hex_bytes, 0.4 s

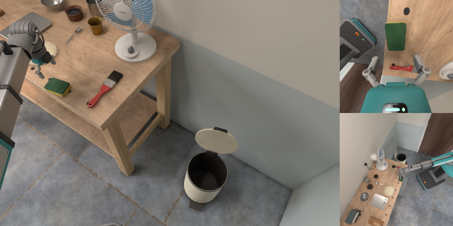R -485 763 669, 0 100 0, 33 0 95, 70. Camera 1769, 1 85 52, 100 -1 0

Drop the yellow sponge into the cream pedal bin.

8028029FA80080080000A
